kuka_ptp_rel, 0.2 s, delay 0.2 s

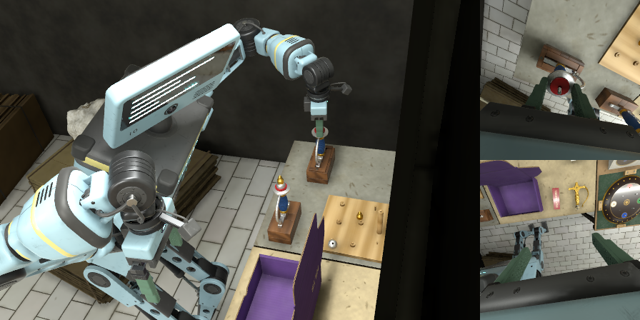R joints 46 128 16 104 138 -111 22, 288 -422 489, 0 0 -100, 0 -100 0, 110. L joints 140 68 -112 111 98 -87 48, 456 369 182, -1 1 -100, 11 -99 -1, 43. Torso joints 404. Base. Camera 634 -895 1187, -26 71 -65, 96 23 -13

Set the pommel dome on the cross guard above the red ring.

R: PTP_REL {A1 -0.17, A2 0.09, A3 0.08, A4 -0.19, A5 0.01, A6 0.00, A7 -0.10}
L: PTP_REL {A1 1.43, A2 -2.97, A3 1.00, A4 -1.12, A5 3.01, A6 -1.69, A7 6.13}
L: GRIP(39.1)
